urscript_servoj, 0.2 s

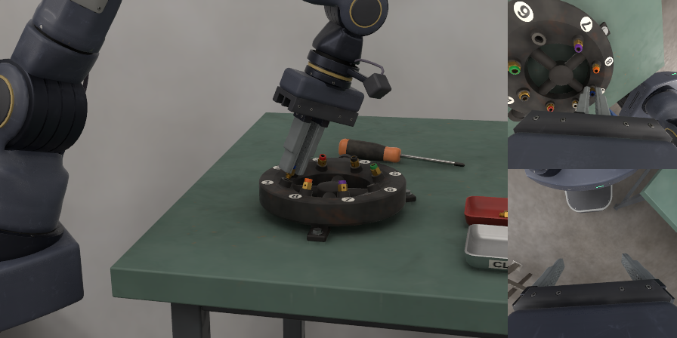R joints -31 26 21 75 -21 97 52, 377 11 295, 0 0 -100, 0 100 0, 110. L joints 27 15 -50 96 5 76 109, 169 521 69, -12 -35 -93, 11 -93 34, 10. Torso joints 466. Camera 1119 -15 408, -85 43 -30, 45 89 -2
servoj([-0.5441, 0.4495, 0.3724, 1.3030, -0.3745, 1.6962, 0.9092]) # right
rq_move(0) # right
servoj([0.4694, 0.2688, -0.8745, 1.6836, 0.0908, 1.3253, 1.9026]) # left
rq_move(232) # left
set_torso([0.466])

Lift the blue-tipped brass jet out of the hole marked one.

servoj([0.4698, 0.2711, -0.8738, 1.6782, 0.0923, 1.3329, 1.9033]) # left
rq_move(238) # left
